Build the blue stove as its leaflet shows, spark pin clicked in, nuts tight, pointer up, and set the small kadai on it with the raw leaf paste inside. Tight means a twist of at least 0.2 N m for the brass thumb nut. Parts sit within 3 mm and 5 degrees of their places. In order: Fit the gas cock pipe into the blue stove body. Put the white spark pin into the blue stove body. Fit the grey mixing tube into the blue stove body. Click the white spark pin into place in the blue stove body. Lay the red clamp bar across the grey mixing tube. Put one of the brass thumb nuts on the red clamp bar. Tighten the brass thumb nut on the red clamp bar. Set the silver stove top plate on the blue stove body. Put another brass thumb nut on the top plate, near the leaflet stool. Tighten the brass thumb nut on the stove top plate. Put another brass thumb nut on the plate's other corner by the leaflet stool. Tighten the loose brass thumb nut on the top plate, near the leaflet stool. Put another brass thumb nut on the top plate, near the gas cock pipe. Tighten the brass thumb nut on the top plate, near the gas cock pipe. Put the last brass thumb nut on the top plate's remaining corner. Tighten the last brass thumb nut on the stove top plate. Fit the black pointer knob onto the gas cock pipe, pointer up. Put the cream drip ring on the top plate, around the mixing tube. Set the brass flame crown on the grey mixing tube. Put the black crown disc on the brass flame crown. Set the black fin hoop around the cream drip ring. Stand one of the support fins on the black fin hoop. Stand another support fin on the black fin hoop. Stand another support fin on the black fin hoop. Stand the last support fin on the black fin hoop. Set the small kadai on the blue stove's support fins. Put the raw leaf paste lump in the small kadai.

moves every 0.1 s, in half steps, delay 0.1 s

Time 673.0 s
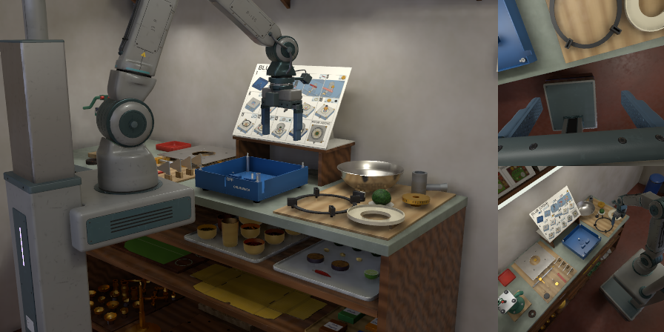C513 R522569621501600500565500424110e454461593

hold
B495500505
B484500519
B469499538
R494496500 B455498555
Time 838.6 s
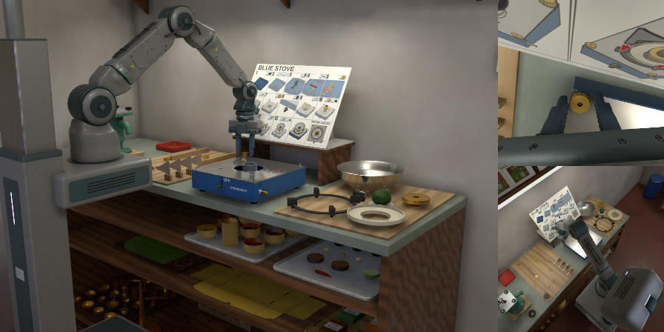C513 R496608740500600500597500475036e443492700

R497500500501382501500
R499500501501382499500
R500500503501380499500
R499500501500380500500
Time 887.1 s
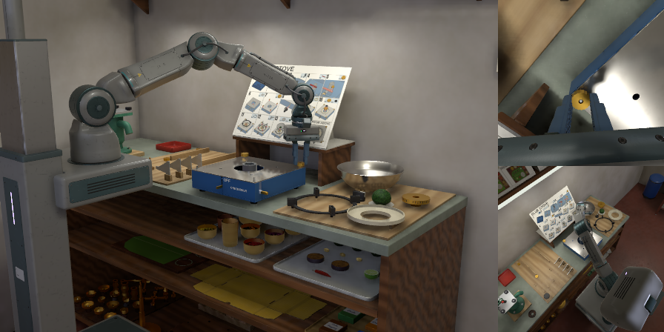C513 R543607701499600502402499482023e462514695

hold
hold
R499500499499482499500
R501500496499438499500
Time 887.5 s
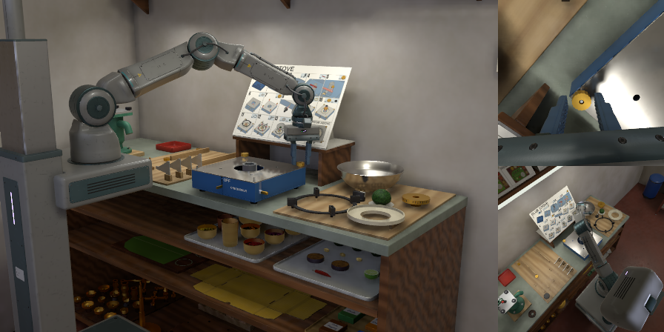C513 R543607701499600502402500481036e462514695

R504498493499400499500
R504498496500382500500
R500498497501378499500
R500500500503378500500
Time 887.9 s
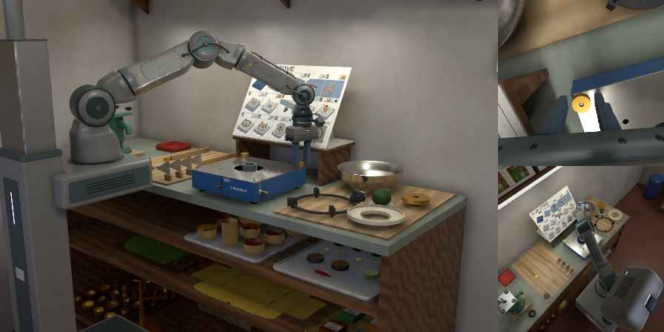C513 R543607700500600500430500429036e463513691

R500500500500396500464
R500500500500442500500
R499500501500480500500
hold
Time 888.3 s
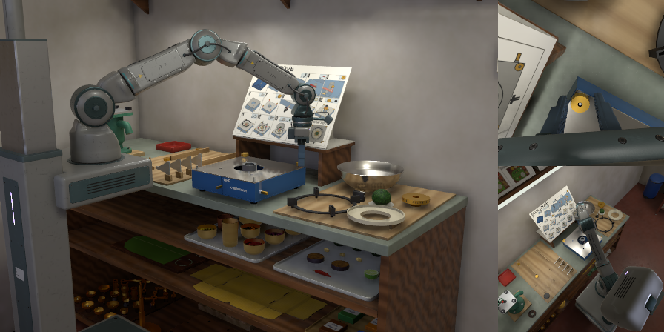C513 R543607700500600500492500400036e464511686

R500500500
hold
hold
hold
hold
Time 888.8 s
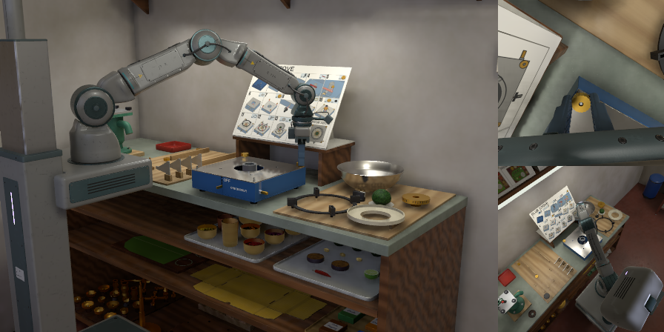C513 R543607700500600501493501400025e465511686

hold
R500498497500522500500
R500498497500542500500
R500498497500552500500
R500498497499554501500
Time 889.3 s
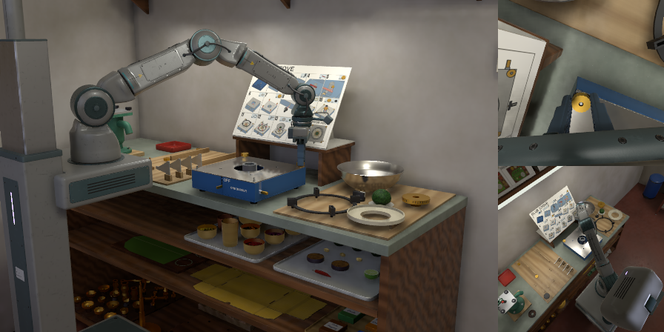C513 R543607700500600501475501403025e464511687

R500498497499554501500
R500498497500552500500
R500498497499552499500
R500498497499552499500
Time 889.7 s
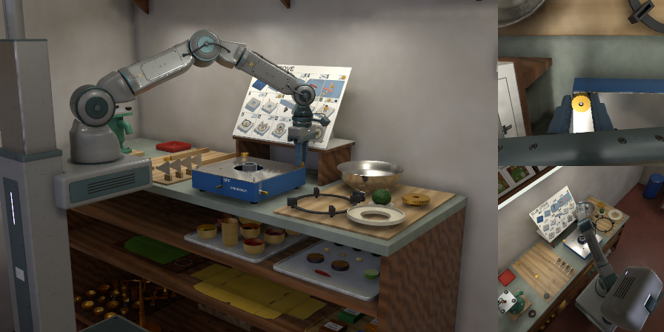C513 R543607700500600501441501420025e464512689

R501498499497552500500
R501498499499552501500
R501498499500552500500
R501498499499552499500
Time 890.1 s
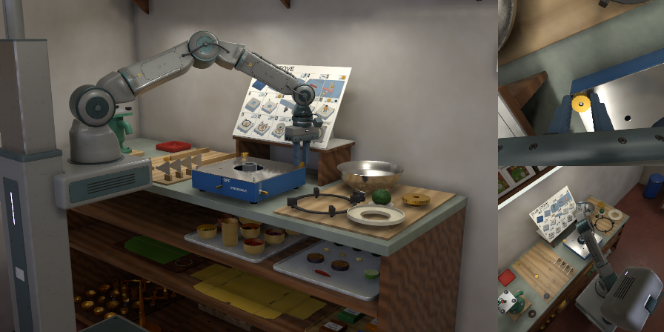C513 R543607700499600501415500447025e463513692

R503498500499552499500
R503498500499548499500
R503498500500532500500
hold
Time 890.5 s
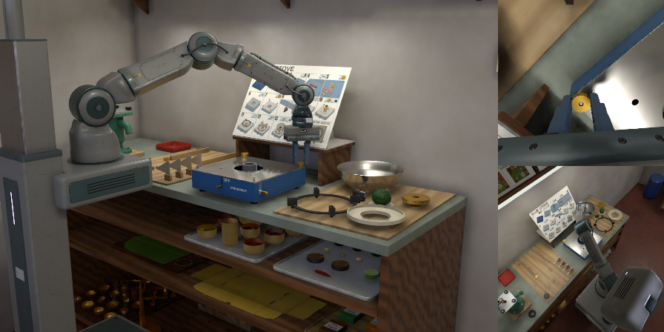C513 R543607700499600500402500479025e462514694

hold
hold
R500500500500500500500
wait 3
R500500500500500500515
R500500500500500500511
hold
hold
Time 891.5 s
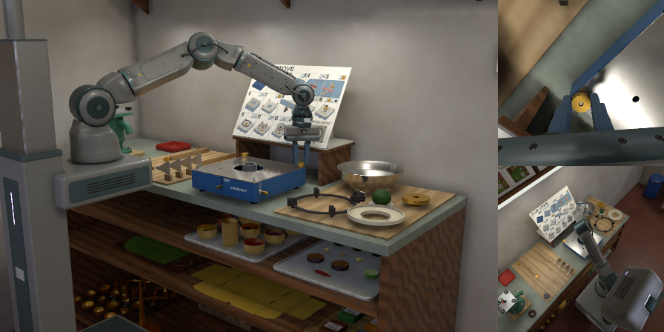C513 R543607700499600500402499482025e462514694

hold
hold
R501502501500484500500
R502504504501448499500
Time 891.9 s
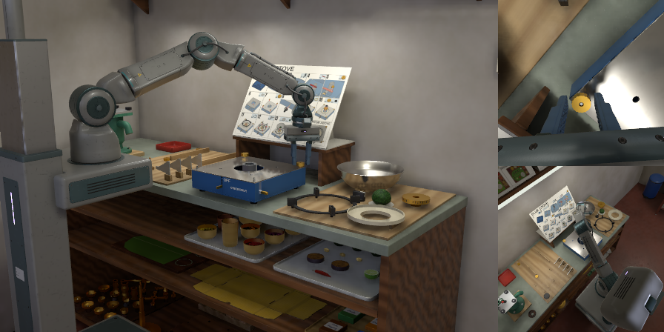C513 R543607700499600500402499482036e462514694

R500506506501418499500
R500504503500404500500
R500500500500416500464
R500498500500452500500
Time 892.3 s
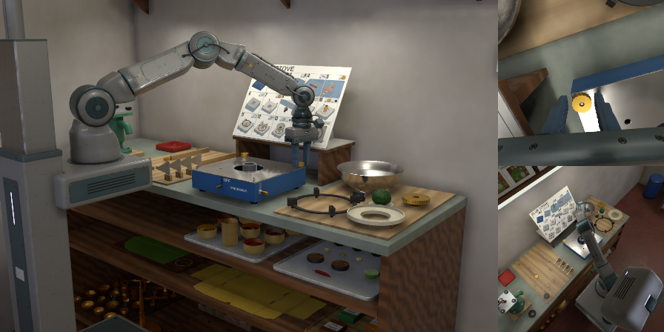C513 R543608701500600500427500431034e463513692

hold
hold
hold
hold
R501498501501508499500
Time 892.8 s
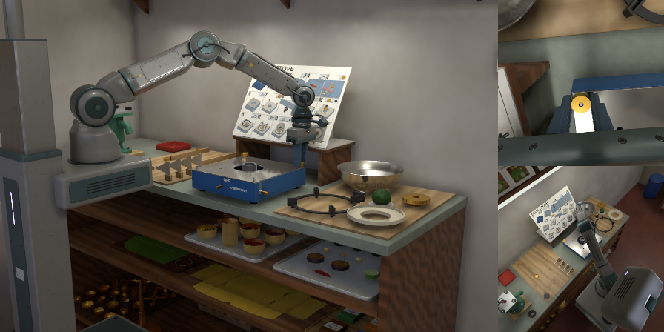C513 R543608700499600500437500422025e464513690

R501498501501514499500
R501498501500518500500
R501498501500518500500
R501498501500518500500
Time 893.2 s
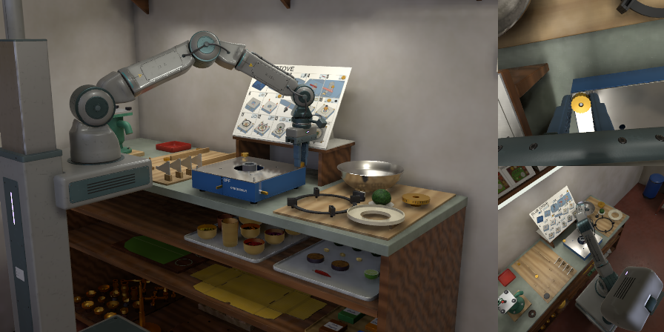C513 R543608700500600500430500428025e463513691

R501498501500518500500
R501498501500518500500
R501498501500518500500
R501498501500518500500
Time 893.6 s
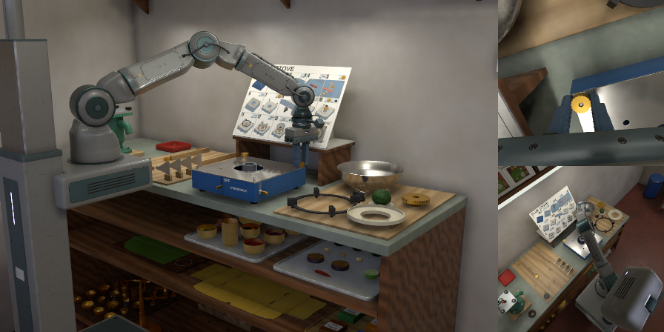C513 R543608700500600500422500437025e463513691

R501498501500518500500
R501498501500518500500
R501498501500518500500
R501498501500518500500
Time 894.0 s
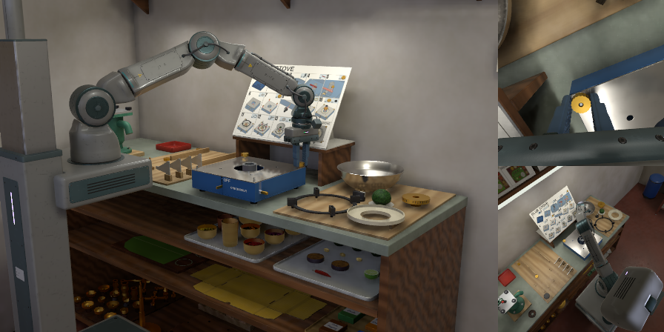C513 R543608700500600501415500447025e463513692

R501498501500518500500
R501498501500520500500
R501498501500520500500
R501498501500518500500
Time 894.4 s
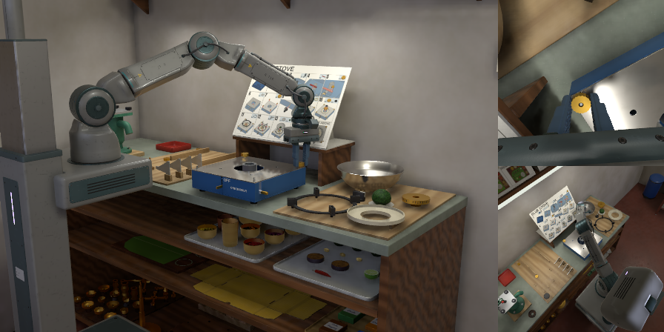C513 R543608700500600501409500459025e463514693

R501498501500518500500
R501498501500518500500
R501498501500516500500
R501498501500510500500
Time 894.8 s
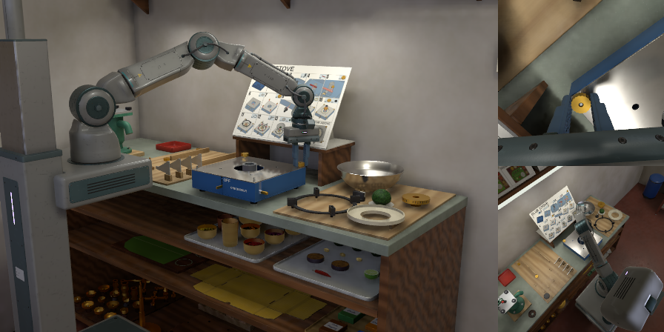C513 R543608700500600501405500470025e463514694

hold
hold
R501498501500502500514
R501498501500502500511
